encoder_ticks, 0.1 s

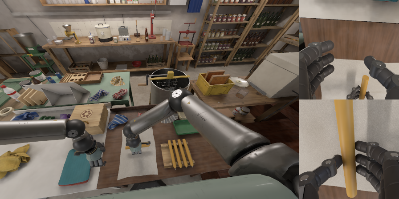R joints 77 -6 -125 90 -58 -23 6, 396 58 45, 18 0 -98, -98 -1 -18, 18, tips 0 -19 144, 23 17 146, 0 17 146, -23 17 146. L joints 88 56 -125 129 -61 -23 -23, 332 264 134, 0 0 -100, 100 -1 0, 49, tips 0 34 145, 23 -33 147, 0 -33 147, -23 -33 147. Torso joints 889. Base. Camera 135 -7 816, 68 -8 -73, -11 -99 0
2924,1978,627,3074,1392,1784,2117,18,0,-19,144,23,17,146,0,17,146,-23,17,146,3054,2683,620,3517,1359,1784,1787,49,0,34,145,23,-33,147,0,-33,147,-23,-33,147,889,0,0,2048

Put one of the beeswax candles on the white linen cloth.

2921,1976,631,3061,1387,1801,2113,4,0,-9,141,23,11,145,0,11,145,-23,11,144,3054,2683,620,3517,1359,1784,1787,50,0,35,145,23,-33,147,0,-33,147,-23,-33,147,889,0,0,2048
